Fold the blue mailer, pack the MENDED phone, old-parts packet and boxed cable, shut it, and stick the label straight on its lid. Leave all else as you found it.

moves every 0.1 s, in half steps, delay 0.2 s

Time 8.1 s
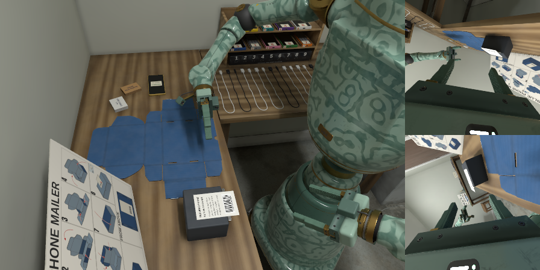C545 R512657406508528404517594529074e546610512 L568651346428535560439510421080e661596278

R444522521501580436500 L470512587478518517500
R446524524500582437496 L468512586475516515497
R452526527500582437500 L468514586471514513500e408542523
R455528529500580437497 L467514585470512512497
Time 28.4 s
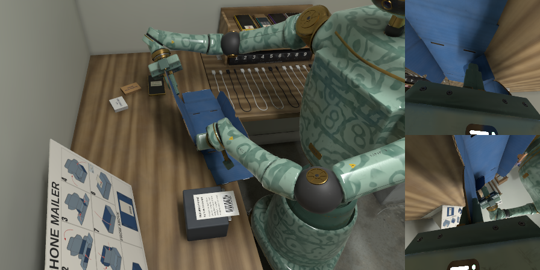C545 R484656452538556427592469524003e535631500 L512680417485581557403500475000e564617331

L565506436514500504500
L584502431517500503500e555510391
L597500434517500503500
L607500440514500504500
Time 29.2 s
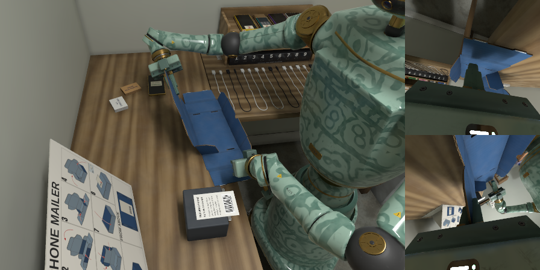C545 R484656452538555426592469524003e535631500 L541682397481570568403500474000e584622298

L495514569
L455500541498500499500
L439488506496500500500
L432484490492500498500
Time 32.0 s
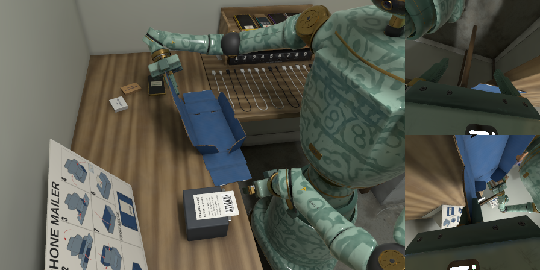C545 R484656452538556426592469524003e535631500 L556696384486585552403500474105e589622293

L499496513
L498490527
L498468527
L499444522
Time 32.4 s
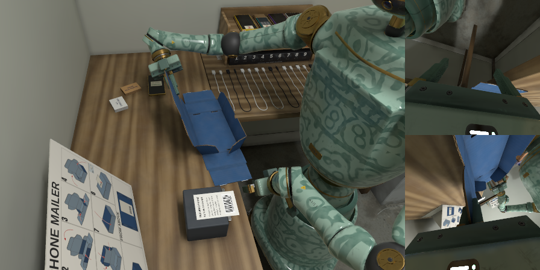C545 R484656452538556426592469524003e535631500 L556695386486584552403500474105e589623294

L496432519
L493428524499500502500
L488430532497496505500
L483434541496494511500
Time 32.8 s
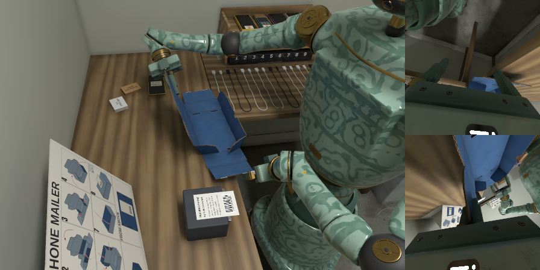C545 R484656452538556427592469524003e535631500 L555684390486585551404500473105e585618295

L476444549493492517500
L473454554489488519500
R506498501497500505500 L471466557480486518500
R517496503495500513500 L470474559470488520500
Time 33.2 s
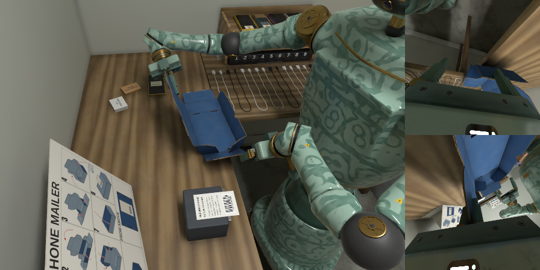C545 R484656452538556426592469524003e535631500 L551671399475585546406490468105e577612302

R531494507493500524500 L469482561461494519500
R541492510492500533500e564548533 L471490562456500520500
R547494511491500539500 L475500559447506523500
R548496509489498538500 L478510554443512522500e485466660
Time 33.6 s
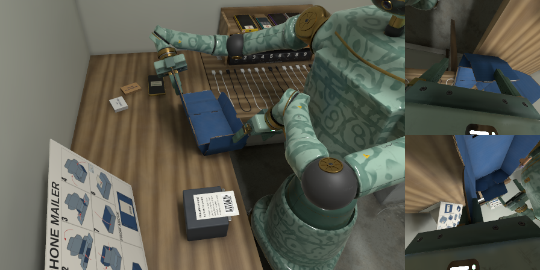C545 R488655453531557424595482525003e540635504 L544666412461589523411469467105e563603324

R537498508493498528500 L481520544454512524500e500508623
R521500503497500517500 L483524534472510523489e507554567
R510502499 L474522520489522519500e508578507
L465516512497538512476e505564464
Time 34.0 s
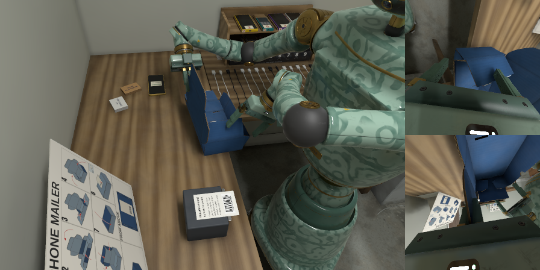C545 R497654456516557420597507525003e554645508 L539669422446584495417446488101e558597355

L468520507499544490500
L480526507496540463493
L487530506491526439500
L494530503489512428494
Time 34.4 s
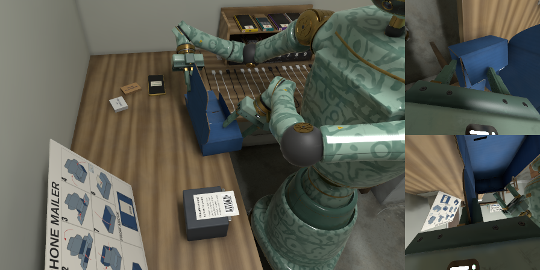C545 R497654456515558420597509524003e556646509 L533673425447584506416447511064e559609353

R501502498501498498500 L497524501491502437500
L501518498493496452506
L510512494499502486500
L517508491504516514523
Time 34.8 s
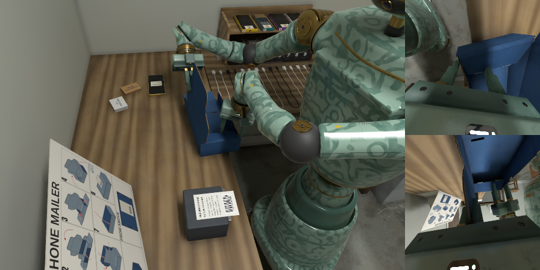C545 R497654456515557419596510525003e557647508 L532678426490599501403490520058e560611356

L511506481495542520500
L495506474482562519500
L475504471472572521500
L458502469468574527500
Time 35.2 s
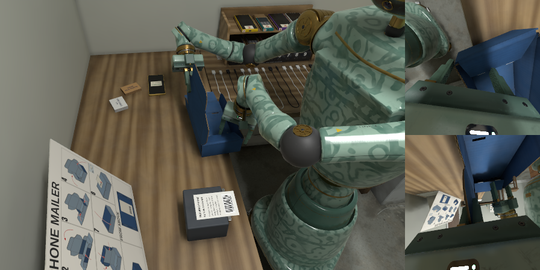C545 R497654455515557420597509525003e556647508 L534679423484599500410486540082e560612354

L445500470469570533500
L441500475475566534500
L443498483483556534500
L450500490487546530476
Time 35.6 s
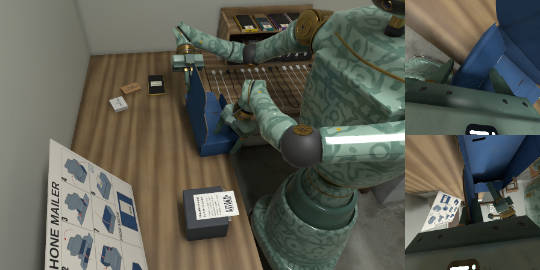C545 R497654455515557419597509524003e556647508 L525680417462592493447485583083e560611353

L465506500492526521500
L481514505491508511477
L492516502480500502500e507526536
L499516497468498495490e513538545
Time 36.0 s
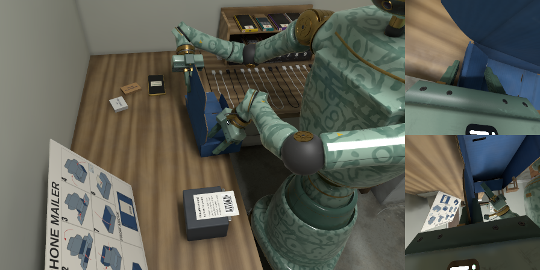C545 R497654455515557419597509524003e556647508 L515680416445583498475486596047e560612349

L504510489470498492490e513538538
L505504487479498492490e510528518
L505502484497498498490e505520487
L505502487514498504490
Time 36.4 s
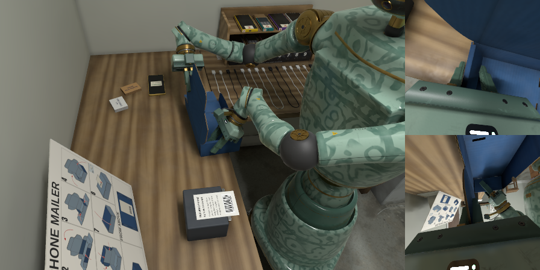C545 R497654456515558420596509524003e556646508 L515682414447583481474506596028e562618357

L503502490514498504490
L501504494504498500490
L501502498500498500491
L501502498498498499493
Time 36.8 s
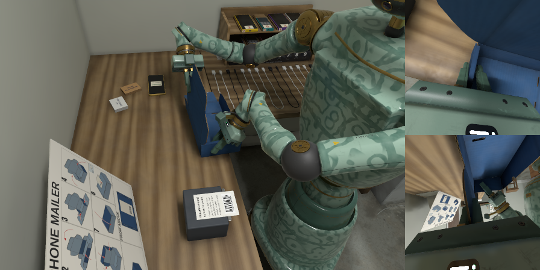C545 R497654455515557420597509525003e556647508 L516682412445583486475499597015e562621352

hold
L500502500499496497496
R503500499501500498527 L500502500501496498495
L500504500501498498495
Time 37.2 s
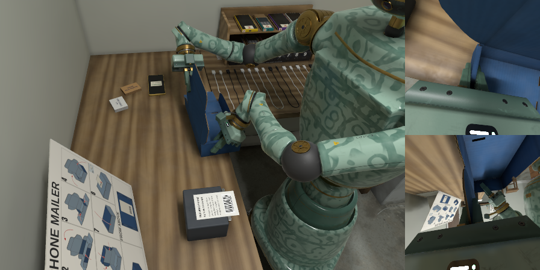C545 R497654455515558420596509525003e556647508 L516682412445583486475500597009e562621351

hold
hold
R499498502 L503502499501498498500
R497490512
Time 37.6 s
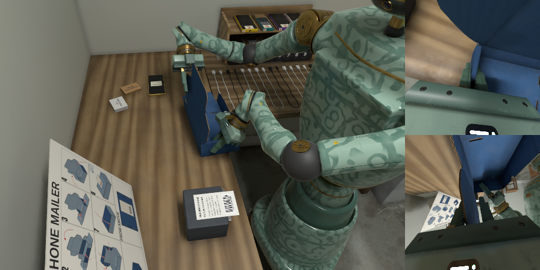C545 R498654455515558420597509525030e556647509 L515682412445583486475500597009e562621351

R497480526
R492464546
R489454563 L501502498
R481454568503510490500 L496502486501500498500
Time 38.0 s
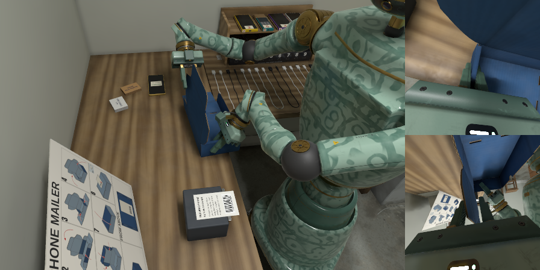C545 R497651459516558420597508525030e556644511 L515682412446583486475500597009e562621351

R475468555507522476495 L490502473
R467498525510536459500e484466511 L483502458501502498500
R464524498512546447491e482488494 L477500447501504498500
R464540482515552442500 L476500442501504498500
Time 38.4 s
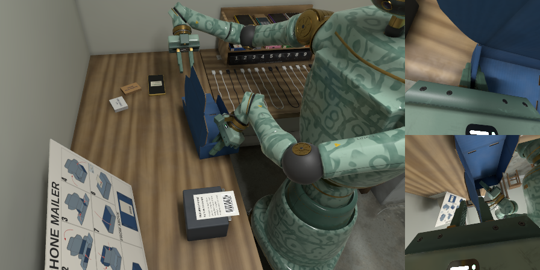C545 R492644472514559420599496515025e554633519 L514682409445583486475500597009e562620349

R466542478516554440495 L478500443502504501500
R467544476516554440500 L477502445502504501500
R467544476515554442495 L476502446501504498500
R467544476515554442500 L479502453500504500500
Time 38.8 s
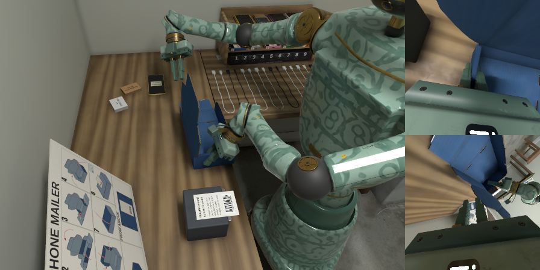C545 R484652468512562422586455477014e550630517 L509682397445583488479500598009e563619338

R467544476515554442500 L486502464
R471548471514552444500 L493502480
R476552465512548447491
R492556451509536461500
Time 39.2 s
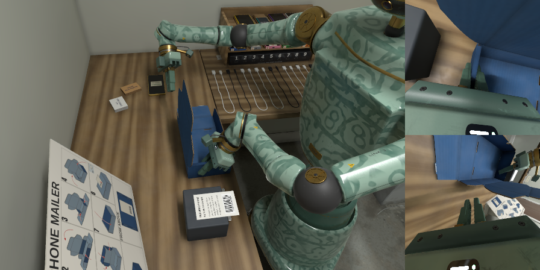C545 R477662463511566426544430444009e544629513 L505682388445583490482500598009e564618330

R507556441506522478500
R513542450503510490500
R511526469e507522488
R506512485
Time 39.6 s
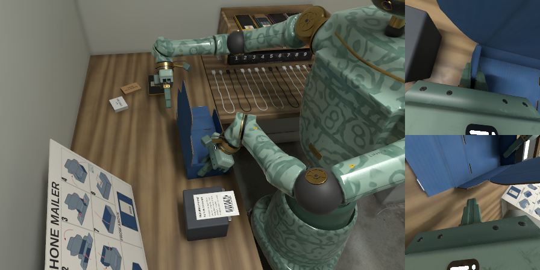C545 R477674452512568427511426433000e541633507 L505682388445583490482500598009e564618330

hold
hold
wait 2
R510512494500498500500
R520526489501498503500
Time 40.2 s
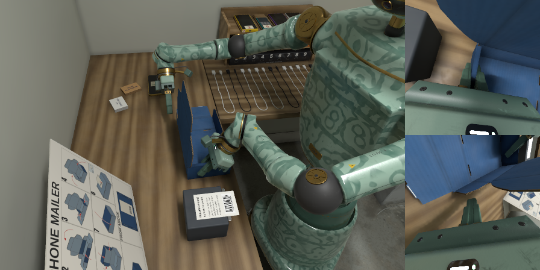C545 R478676449511568427510426433000e542636505 L505682388445583490482500598009e564618330

R540528491505506512500
R559522495508514521500
R568510487510520527500
R567502472512522528500e586502555
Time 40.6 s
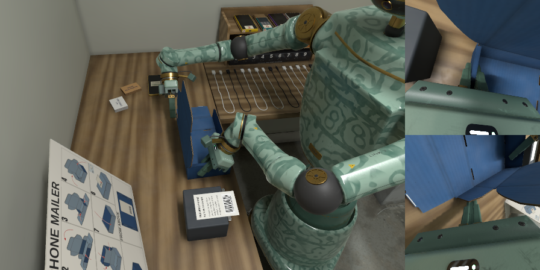C545 R482680448508569428512428432000e547638508 L505682388445583490482500598009e564618330

R557498450517520531500
R538498434522518529500
R511498425528514528500 L500502500
R485498426531510525500
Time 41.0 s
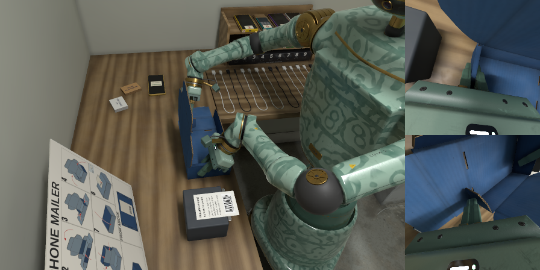C545 R495682443482575436514438423000e564639520 L505682388445583490483500598009e564618329

R471496443527508518500
R471496467518504513500
R493498496505500503500
R521502524491498492500
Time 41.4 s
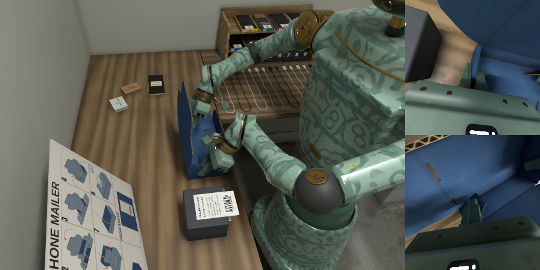C545 R495681428464582455517458411000e558646510 L505682388445583489482500598009e564618330

R540504563472490477500e546452576
R550502592458482464500e556424595
R559496613462476457500e549414587
R570492622470470457500e543422565
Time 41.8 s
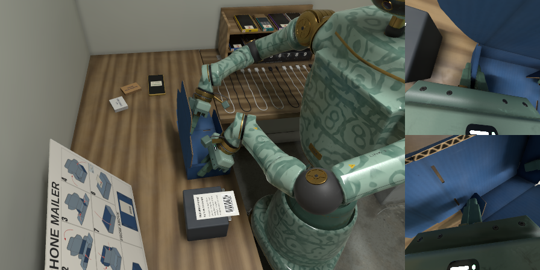C545 R498682433470581449516452414000e561643516 L505682388445583489482500598009e564618330

R583492620477470464500e546438548
R588496603486476473500e549454535
R584508531493486484500
R563514456500494493500
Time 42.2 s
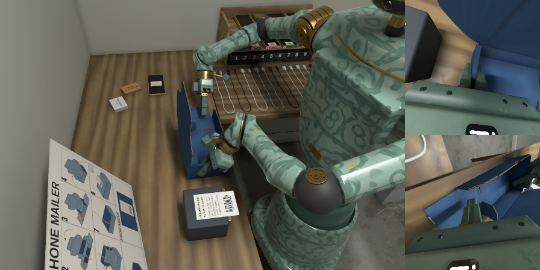C545 R512681458504571429513430430000e572627530 L505682388445583489482500598009e564618330

R510508439504496498500
R454500457509498501500
R429494463512500503500
R435492453517502503500
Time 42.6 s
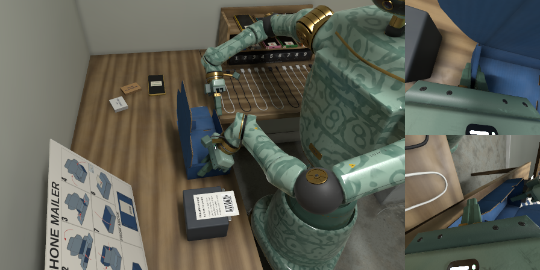C545 R523683456513569429513427432000e575626532 L505682388445583489482500598009e564618330

R457492435525502505500
R482494427531502507500
R510496427534502509500
R533500436536502510500
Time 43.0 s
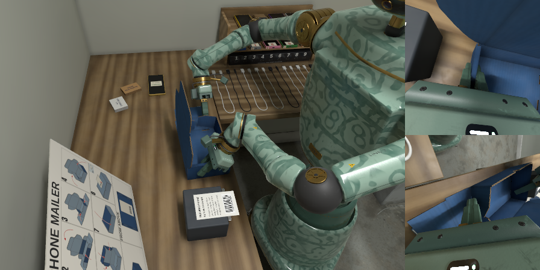C545 R511682445513578438514437424000e560629524 L505682388445583489481500598009e564618330

R540500456528502507500
R536500475519502504500
R522500490508500502500
R507500500
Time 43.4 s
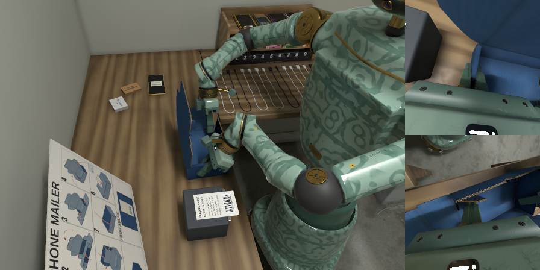C545 R516682432508591459517458411000e551633516 L505682388445583489482500598009e564618330

R491500507497500498500e507504504
R478498515490500497500
R464496534478500494500
R455494562469500493500
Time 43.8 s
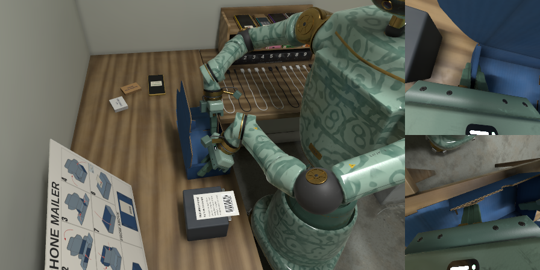C545 R518682431507592462517461409000e551634515 L505682388445583489482500598009e564618330

R465494595479500497500e539452553
R482494622e540430558
R494496629e535414555
R497500628e528410544
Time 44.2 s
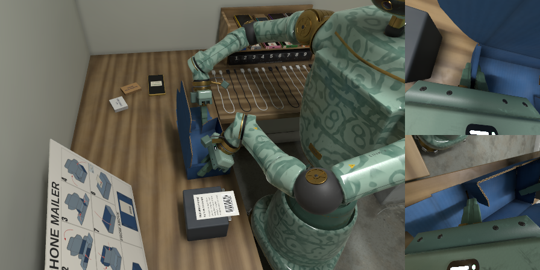C545 R510681444510584447515446417000e557628523 L505682388445583489482501598009e564618330

R496506614501498498500e516424528
R496510590
R497516561 L502502501504500500500
R498520536 L501502498509500501500
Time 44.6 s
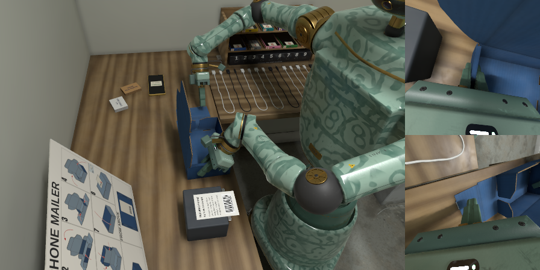C545 R508682471509584447515446417000e563610533 L505682388445583489482500598009e564618330

R501514514 L502502497513500501500
L502502497517500503500
L502502497515500502500
R500500500 L502500497509500501500
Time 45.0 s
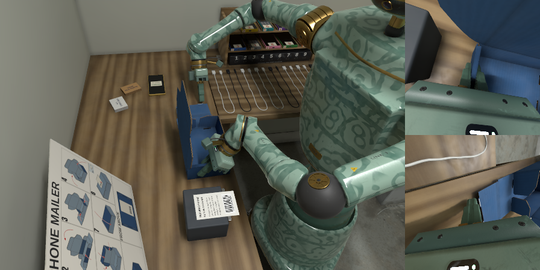C545 R507685480510584447515446417000e563609533 L505682388444583494482495598009e565619327

hold
L500500500
hold
L500502500503500499500
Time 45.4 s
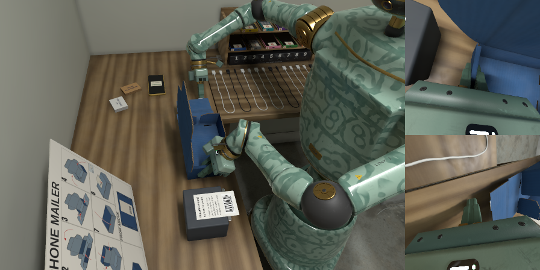C545 R507685480510585448515447417000e563609533 L505682387443582500482488598009e567620323

hold
hold
R502500485
R506500471
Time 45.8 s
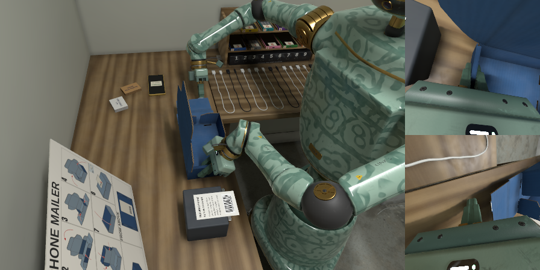C545 R507685480510585448515447417000e563609533 L505682387443582501482487598009e567620323

R506500466
R505498468
R503488479500502504500 L500502500497500498500
R502476485499502506521 L499502502494500499500
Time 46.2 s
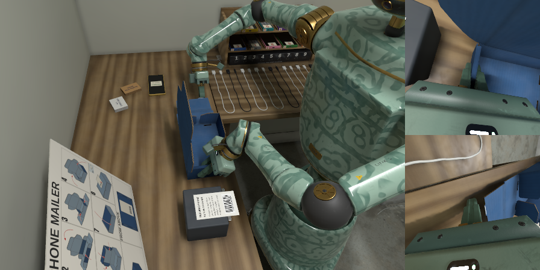C545 R508685475510585448515447417000e563611533 L505682387443582501482487598009e567620323

R497466489498504508500e511476509 L501502503490500497500
R489460491497506512500 L500502504488498497500
R484456491497510517532 L500502504488500497500
R474452478495512520500 L501502503488500497500
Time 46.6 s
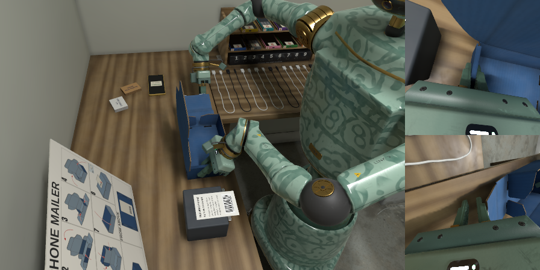C545 R508681472506585447516447417021e563607534 L505682387443582497482491598009e566619325

R467452457495514520526 L501502503490500497500
R467458441495514520500
R474468434493512517509
R479478425492508514500
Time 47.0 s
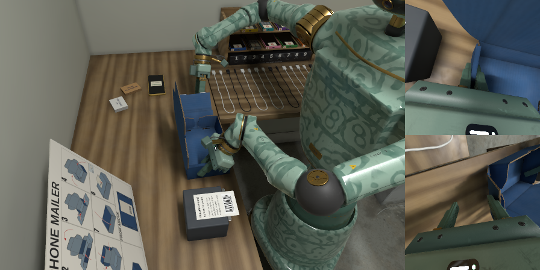C545 R503671467490583445516447417076e568610535 L505682388445583490481499598009e564618329

R483490423491508511500e422388471
R486504429490508508500
R492518430490506506491
R496528435493502505500
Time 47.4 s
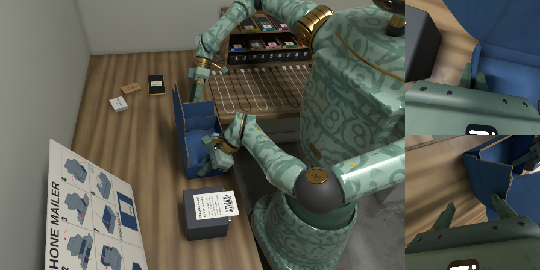C545 R498666452477578442515444418085e557595532 L505682388445583489481500598009e564618330

R504536438495500501492
R507534448503500502500
R504530470516502505491
R500526488529504510500e477526480
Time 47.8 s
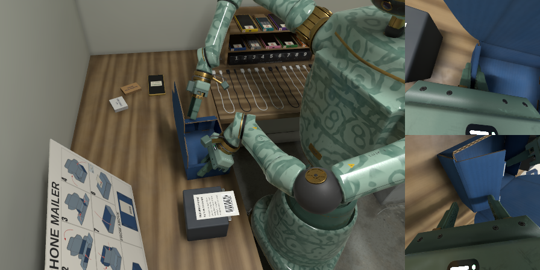C545 R498672438474575439515440421068e540583518 L505682388445583489481501598009e564618330

R500526493536504514491e464502463
R498528496535506520500e458498452
R498526499531506525490e457498447
R496524502529506529490e458502445
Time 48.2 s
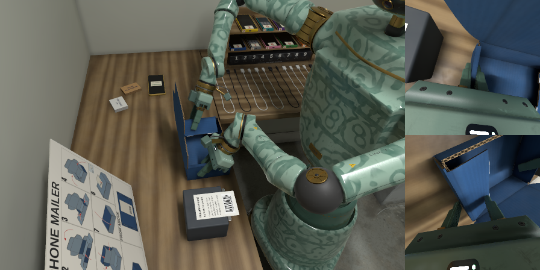C545 R498677435468583455517458411053e535589514 L505682387445583488481501598009e564618330

R498518503527504530489e457496435
R498512503530502524500e453480414
R498508503534500517500e455474407
R496506507531500511500
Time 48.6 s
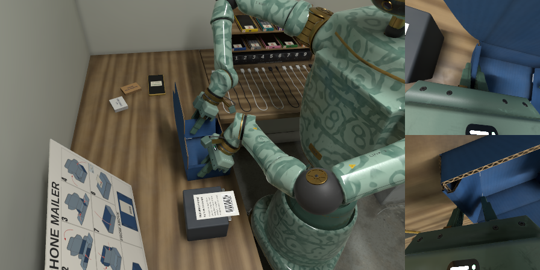C545 R498682436449583477518484403037e526588503 L505682387445583488481501598009e564618330

R497504510522500506490
R496502511504500500490
R497500510489500498490
R496498511488502497490
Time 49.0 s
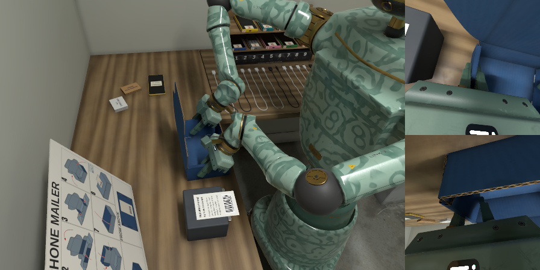C545 R498683437441581494519506402029e520585488 L505682387445583488481501598009e564618329

R498498508496502500490
R499498502500500500490
R499498502502500501490
R499500502502500501492
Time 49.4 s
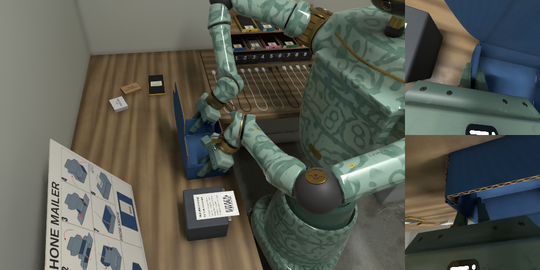C545 R498683439442581488518499402019e522586493 L505682388445583489481501598009e564618330

R498500499502500501493
hold
hold
hold
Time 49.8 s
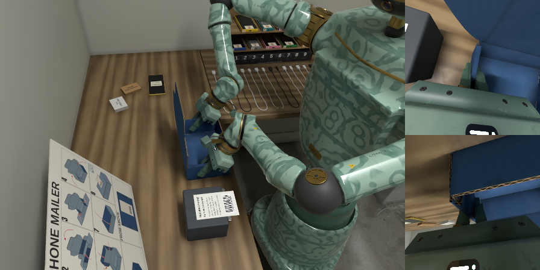C545 R498683439442581488518499402011e522586494 L505682387445583488481501598009e564618330

L502502508503502499510
L502502508503502499504
R498500503504500509503 L498500499498500503500
R497498505506498525500e484506463 L496500495492500509500
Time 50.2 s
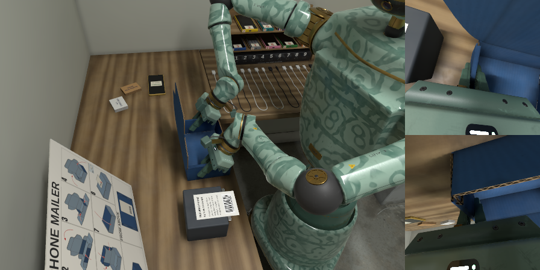C545 R498683439442581488518499402009e522586494 L505683388445583489481501598020e564618330

R496502507505498531500e474494434 L494506490489500510500
R495508504502498520500e478494427 L496516491493500508497
R498516503e485492447 L499522495
R498522503e489496456 L500528496
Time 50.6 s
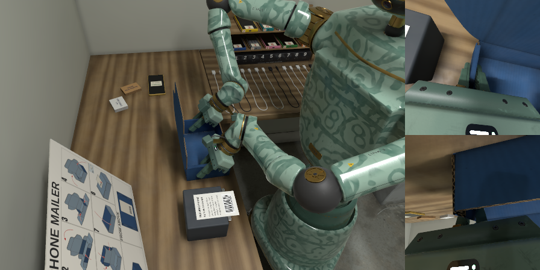C545 R497683439432572489519504402013e519586487 L504683386441580485481505598013e564618331

R498522503e492506463 L499530495
R498520503e493510480
Re495518493
hold
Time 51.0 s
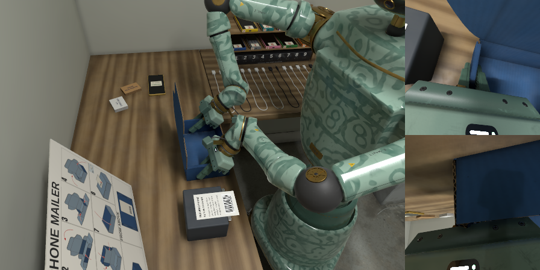C545 R497684439431572489520504402013e517583477 L504684387442580486481504598013e564619331

hold
hold
hold
hold
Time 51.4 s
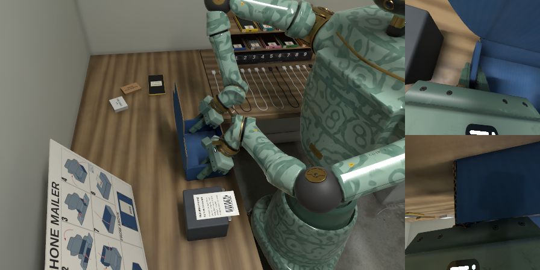C545 R497685439433573489520504402013e517582476 L505685387444581486481504598012e564619331

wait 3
R494516506500502507503 L497524494
L497526494
R494516506499502509495
hold
hold
